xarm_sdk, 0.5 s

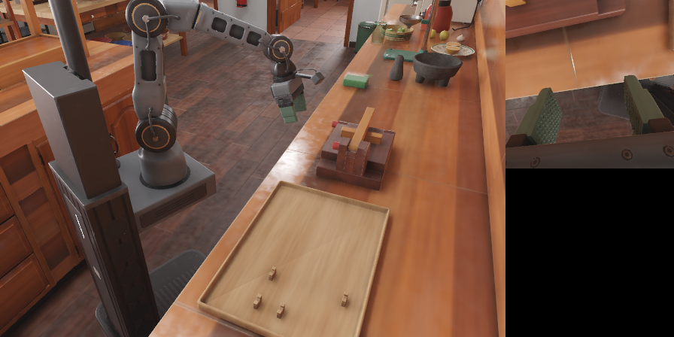R 371 -254 155, 12 -30 -95, -92 -39 0, 70. Base. Camera -381 -911 643, 55 61 -57, 74 -67 -1
arm.set_servo_cartesian([370.9, -254.4, 155.4, 179.9, -18.9, -67.0])
arm.set_gripper_position(629)
base.move(0.0, 0.0, 0.0)

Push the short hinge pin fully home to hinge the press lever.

finish()
